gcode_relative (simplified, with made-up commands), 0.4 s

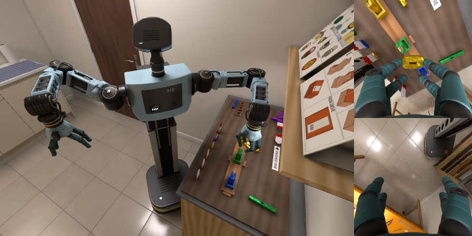R 224 -430 1196, 0 0 -100, 0 100 0, 112, tips 19 -66 131, 19 66 131, -19 66 131, -19 -66 131. L 379 343 1079, 0 2 -100, 99 17 0, 38, tips 19 27 131, 19 -27 132, -19 -19 130, -19 19 130. Base. Camera 776 -111 1725, -73 19 -66, 29 96 -3

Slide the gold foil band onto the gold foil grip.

T1 G91 G1 X-0.3 Y0.3 Z0.2
T2 G91 G1 X-28.7 Y23.4 Z-12.5 A-0.1 B-0.1 C27.4 S22.5
T2 M100 (thumb) 0.0 3.0 0.0
T2 M100 (index) 0.0 -4.7 0.3
T2 M100 (middle) 0.0 -3.9 -0.1
T2 M100 (ring) 0.0 2.7 0.0
